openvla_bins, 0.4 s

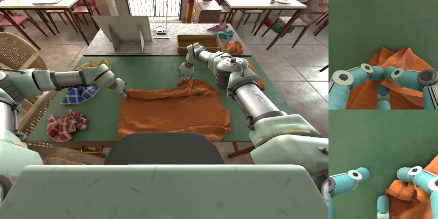R 134 -224 807, -11 35 93, 48 84 -25, 46, tips 0 -31 147, 27 15 147, -27 15 147. L -258 -109 688, 0 13 99, 42 -90 12, 1, tips 0 9 142, 7 -3 142, -7 -4 142. Base. Head 0 58. Camera 1389, 0 -53 -85

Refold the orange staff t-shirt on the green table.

128 129 127 128 128 128 81 128 129 128 127 127 128 130 127 128 128 128 128 128 128 128 42 128 128 128 128 128 128 128 128 128 128 128 128 128 128
